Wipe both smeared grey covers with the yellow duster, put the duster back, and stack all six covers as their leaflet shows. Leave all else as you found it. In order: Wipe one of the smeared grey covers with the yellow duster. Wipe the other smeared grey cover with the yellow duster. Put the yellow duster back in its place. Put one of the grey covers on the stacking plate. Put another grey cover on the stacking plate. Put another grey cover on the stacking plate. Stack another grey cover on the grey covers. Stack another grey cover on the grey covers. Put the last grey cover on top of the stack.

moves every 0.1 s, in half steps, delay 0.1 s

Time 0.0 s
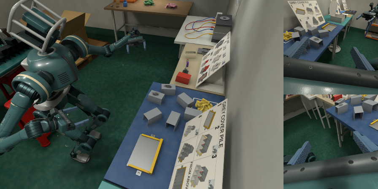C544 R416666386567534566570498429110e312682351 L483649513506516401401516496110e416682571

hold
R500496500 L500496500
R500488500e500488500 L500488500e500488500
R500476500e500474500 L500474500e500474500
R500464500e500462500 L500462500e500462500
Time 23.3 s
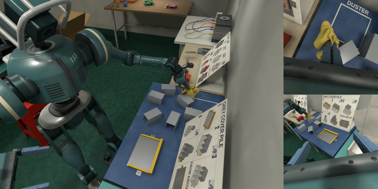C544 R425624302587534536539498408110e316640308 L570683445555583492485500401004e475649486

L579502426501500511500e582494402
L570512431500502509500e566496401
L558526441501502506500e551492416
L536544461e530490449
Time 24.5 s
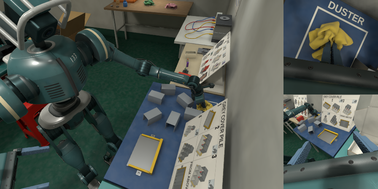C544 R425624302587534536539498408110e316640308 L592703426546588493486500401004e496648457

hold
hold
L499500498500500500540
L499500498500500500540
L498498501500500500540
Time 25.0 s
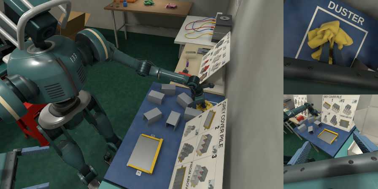C544 R425624302587534536539498408110e316640308 L592703426546588493485500401013e496648457

L498496501500500500537
hold
L498496501
L498494501
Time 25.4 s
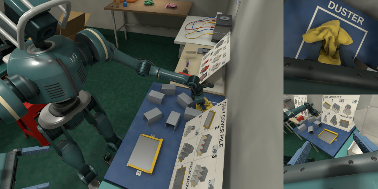C544 R425624302587534536539498408110e316640308 L592702426546588493485500401049e496648457

L496486502
L492472502
L486448503
L476428501500500500467
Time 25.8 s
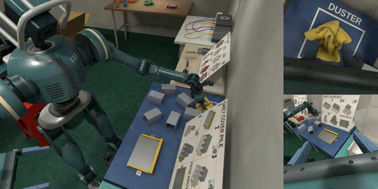C544 R425624302587534536539498408110e316640308 L590698427546588493485500401055e496648459

L460428496499496498500
L442446487499490498500e475508535
L424472474498484496500
L413488466500480496500e467518528
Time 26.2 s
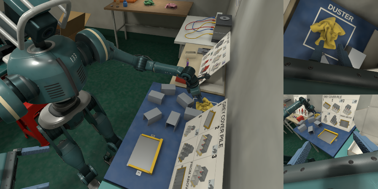C544 R425624302587534536539498408110e316640308 L580684425548588495490500401030e492647468

L404498461500478496500e473508532
L401500461500478496500e483498529
L400502459500478496500e492494520
L403500460500478496500e503488510
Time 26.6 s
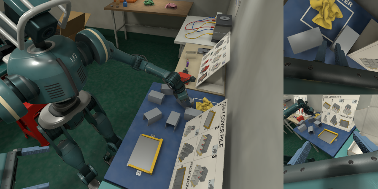C544 R425624302587534536539498408110e316640308 L560684417551586502505500400022e487649474

L400500459499478494500e512486501
L400500459501478493500e518488491
L400502459502478495500e521496476
L403500460501478497500e523502461
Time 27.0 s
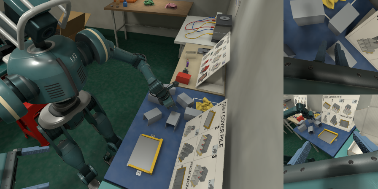C544 R425624302587534536539498408110e316640308 L539684408554583511521500402022e488647475

L400500459501478497500e524508450
L401500461500478496500e524510441
L423500468500482496500e525502447
L443500473501488497500e544468450
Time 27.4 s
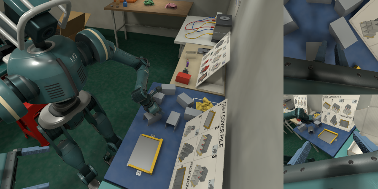C544 R425624302587534536539498408110e316640308 L519684401554581520536499407022e493648466

L457500477502492499500e562436450
L460500482502492499500e562428446
L454500481500490500500e554432434
L437500474499486498500e549430403
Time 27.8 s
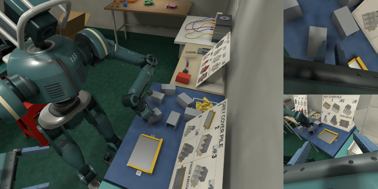C544 R425624302587534536539498408110e316640308 L509684397554580525542500409022e503638455

L429500471501484497500e537436387
L444498479504488498500e518456408
L467500488502492499500e506476445
L484500495e502488474
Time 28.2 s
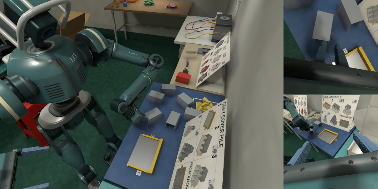C544 R425624302587534536539498408110e316640308 L497684392554579531550500413022e511626436

Le500496491
hold
hold
L501514502
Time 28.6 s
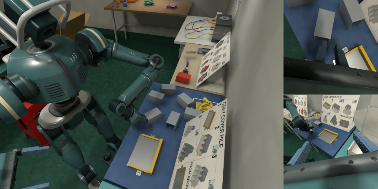C544 R425624302587534536539498408110e316640308 L496684392553579531551499414022e511624432

L501530502501498502500
L505546506
L512554510
L521554514
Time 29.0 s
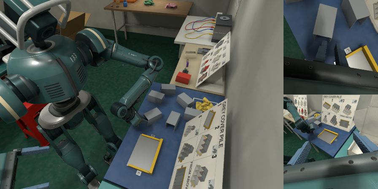C544 R425624302587534536539498408110e316640308 L497691393552579532552500415022e510627433

L527548518500500500500
L524538517
L517528511500500500478
L510514506
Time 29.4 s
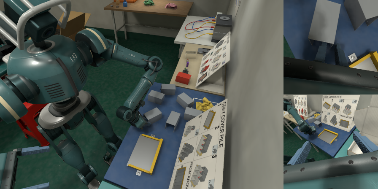C544 R425624302587534536539498408110e316640308 L501700396552579532552500415022e510629437

L505506502
hold
hold
hold
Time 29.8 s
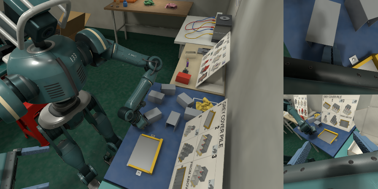C544 R425624302587534536539498408110e316640308 L502702396552579532552501415002e510630438

hold
L500488500
L499476498
L495468487500508500500
L492470471500522500500
L484478447501540497500e505484461
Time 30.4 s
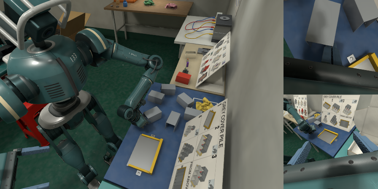C544 R425624302587534536539498408110e316640308 L502698395553579531550500413002e510628438

L475486425499558498500e502484447
L468490411500568500500e500482444
L465490405500572500500
L466490407499570498500
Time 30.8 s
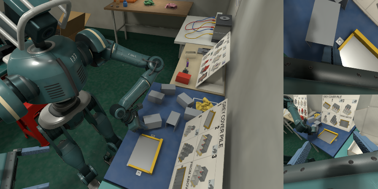C544 R425624302587534536539498408110e316640308 L497694381561579509514500401002e511625428

L468492420499562498500
L475494441500544500500
L484496463500528500500
L494498483498514501500
